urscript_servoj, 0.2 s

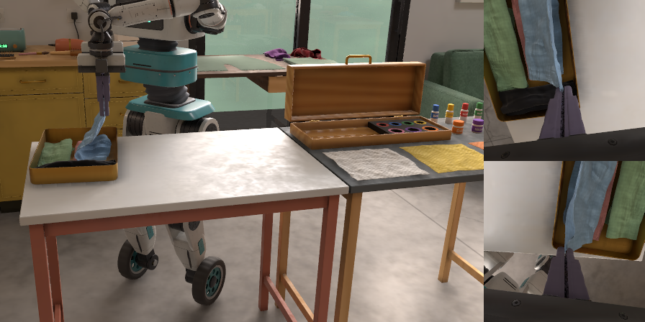R joints 122 5 -117 104 -61 62 44, 360 18 178, -1 1 -100, 65 -76 -1, 2. L joints 108 28 -114 80 109 -78 -94, 539 169 179, 0 0 -100, -64 76 0, 2. Torso joints 387. Base. Camera 1747 1252 618, -83 -43 -35, -47 88 3
servoj([2.1313, 0.0845, -2.0454, 1.8216, -1.0584, 1.0801, 0.7650]) # right
rq_move(252) # right
servoj([1.8858, 0.4888, -1.9907, 1.3891, 1.9004, -1.3658, -1.6342]) # left
rq_move(251) # left
set_torso([0.387])
set_base([0.000, 0.000, 0.0000])

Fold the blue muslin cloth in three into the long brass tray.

servoj([2.1159, 0.0497, -2.0649, 1.8299, -1.0793, 1.0388, 0.7990]) # right
rq_move(255) # right
servoj([1.8657, 0.5190, -2.0019, 1.4288, 1.8737, -1.3368, -1.6233]) # left
rq_move(249) # left
set_base([0.000, 0.000, 0.0004])
